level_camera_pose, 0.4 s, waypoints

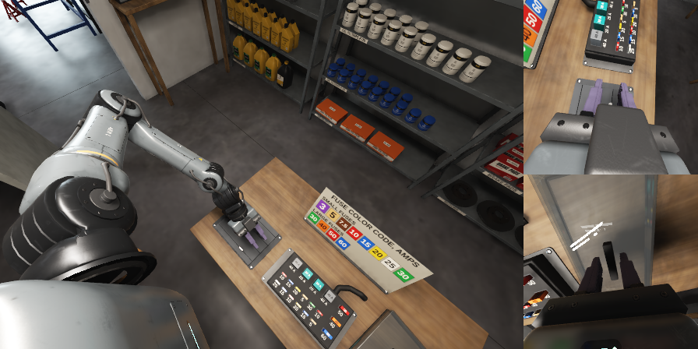R 375 835 -188, 0 100 0, 57 0 -82, 34. L -11 776 163, 49 70 -51, -72 0 -70, 31. Base. Camera 892, 0 88 48, 100 0 0
R594709203500600500557500418034 L497694291549570449428500430031 B500500500

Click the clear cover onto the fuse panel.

R594709203500600500558500419000 L497694291550570449428500430031
